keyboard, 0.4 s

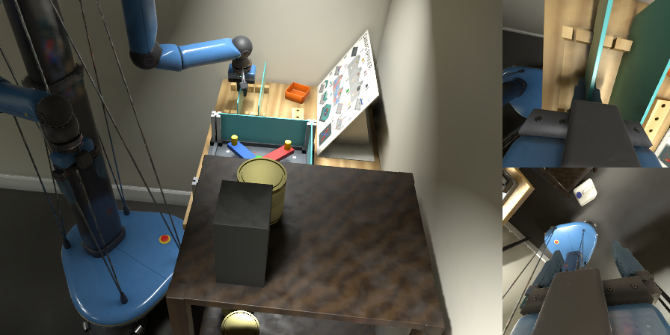R -402 855 830, 12 99 -8, -55 0 -84, 94. L -9 982 1454, 3 97 26, 99 0 -11, 8. Base. Camera 1043, 2 69 73, 100 -2 0

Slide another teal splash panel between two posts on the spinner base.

L> d2 r76 s14 e4 x8
